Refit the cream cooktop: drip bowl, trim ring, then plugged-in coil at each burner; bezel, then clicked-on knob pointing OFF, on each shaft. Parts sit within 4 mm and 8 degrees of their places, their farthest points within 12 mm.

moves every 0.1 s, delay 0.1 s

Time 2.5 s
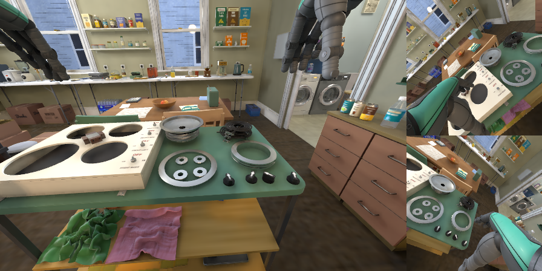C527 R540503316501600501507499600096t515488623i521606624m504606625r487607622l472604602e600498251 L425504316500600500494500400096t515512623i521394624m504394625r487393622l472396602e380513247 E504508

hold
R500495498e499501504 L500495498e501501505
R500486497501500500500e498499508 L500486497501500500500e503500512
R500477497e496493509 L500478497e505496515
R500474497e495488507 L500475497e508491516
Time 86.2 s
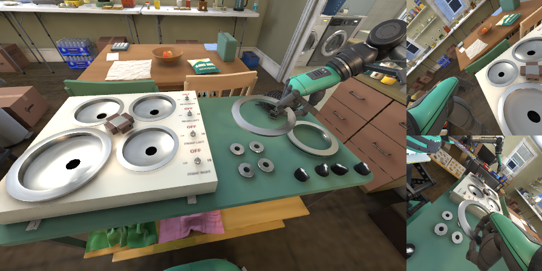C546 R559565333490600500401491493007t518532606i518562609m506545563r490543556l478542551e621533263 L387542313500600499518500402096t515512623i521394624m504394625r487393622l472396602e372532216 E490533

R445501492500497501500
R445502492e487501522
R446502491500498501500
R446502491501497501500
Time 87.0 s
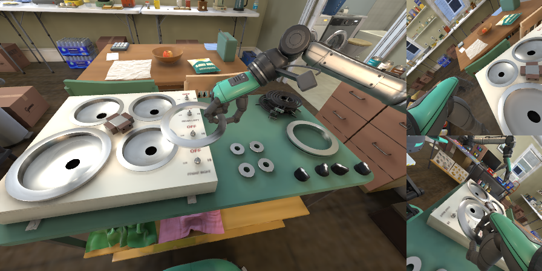C546 R511567325490599499402490485007t518532606i518562609m506545563r490543556l478542551e607537283 L387542313500600499518500402096t515512623i521394624m504394625r487393622l472396602e372532216 E490533

R447504492501497500500e467500526
R452505492501497501500e468502522
R459504494e472501517
R473506496500499501500e480502511
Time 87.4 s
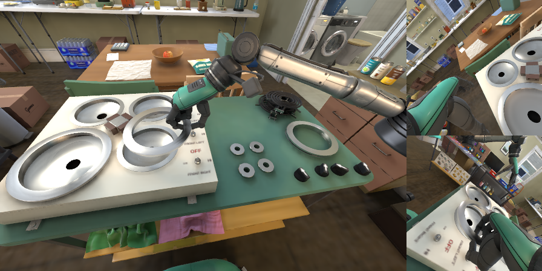C546 R489569322490600499402490481007t518532606i518562609m506545563r490543556l478542551e593537294 L387543313500600499518500402096t515512623i521394624m504394625r487393622l472396602e372532216 E490533

R485507498
R494504499
hold
Rt499507498i503486491
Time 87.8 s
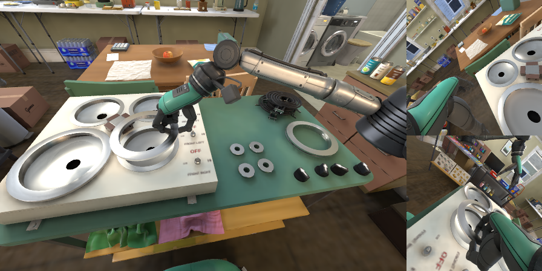C546 R482572321490599499402490480007t518532606i518562609m506545563r490543556l478542551e586538298 L387543313500600499518499402096t515512623i521394624m504394625r487393622l472396602e372532216 E490533

hold
R500501500
R499506499500500499500
R498512498499500498500
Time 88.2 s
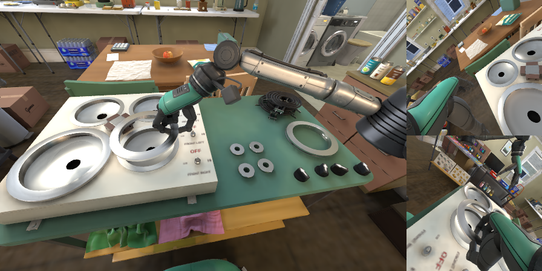C546 R482572321490599499402490480007t518531606i518561609m506545563r490543556l478542551e586538298 L387543313500600499518500402096t515512623i521394624m504394625r487393622l472396602e372532216 E490533

R498516497498500498500
R499518498499500498500t500506498i503487491
R500515499500500497500
R500510500500500497500
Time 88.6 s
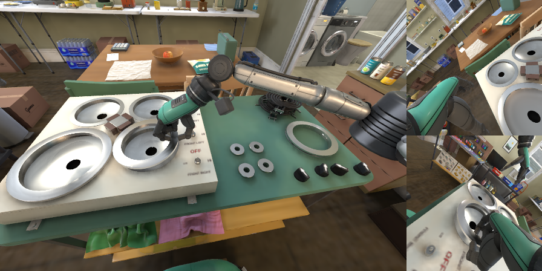C546 R482579320493600498402493481007t518531606i518561609m506545563r490543556l478542551e585540298 L387543313500600499518499402096t515512623i521394624m504394625r487393622l472396602e372532216 E490533

R500507500500500497500i502488491
R500507500501500496500
hold
R500501499
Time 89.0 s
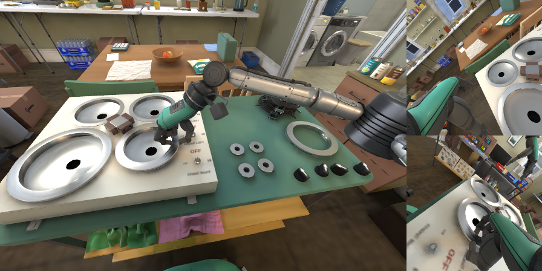C546 R482583321499600498402498480007t518531607i518561608m506545563r490543556l478542551e583540299 L387543313500600499518500402096t515512623i521394624m504394625r487393622l472396602e372532216 E490533

hold
hold
Rt499505498i502491494
Rt500502499i501497498
Rt500499500i500501500
